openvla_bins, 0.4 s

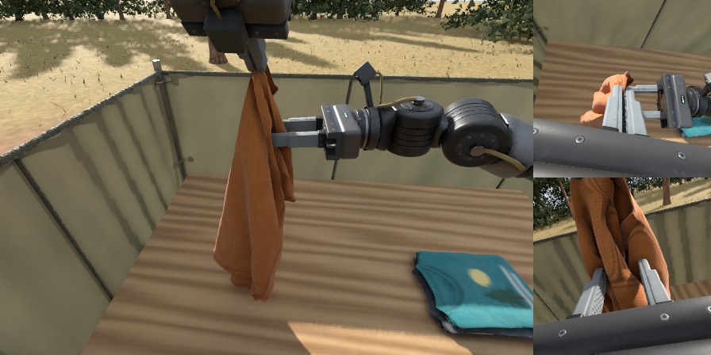R 21 -75 421, -99 2 12, 9 -58 81, 42. L -14 -159 342, 19 17 97, 96 16 -21, 3. Base. Head -1 36. Camera 1380, 0 -81 -59

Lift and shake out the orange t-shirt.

128 128 128 128 128 128 97 128 128 128 128 128 128 4 128 128 128 128 128
